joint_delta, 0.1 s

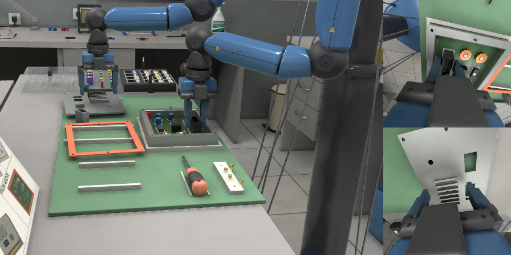R joints 6 30 57 0 -87 -101, 608 -269 924, 0 0 -100, 100 10 0, 93. L joints -31 -5 104 0 -99 121, 357 51 919, 0 0 -100, 100 1 0, 32. Torso joints 831. Base. Camera 637 1239 1342, -21 -92 -34, -98 20 5

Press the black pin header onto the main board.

R500500499500501500500 L500500499500501500500 B500500500
